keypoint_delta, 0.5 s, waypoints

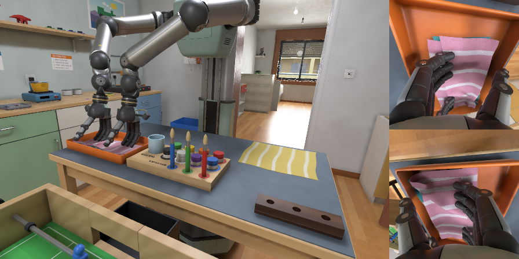R -402 291 816, -9 98 -19, 45 21 87, 83, tips 0 -94 135, 23 7 146, 0 7 146, -23 7 146. L -265 290 761, -9 98 -19, -44 -21 -87, 84, tips 0 93 135, 23 -8 147, 0 -8 146, -23 -8 147. Base. Camera 318, 1 29 96, 100 -2 0

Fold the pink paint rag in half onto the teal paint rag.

R500500502499499497503501505t500500500i500501500m500501501r500500500 L500501501502501504498499497t500501500i500499501m500501500r500500500 B500500500
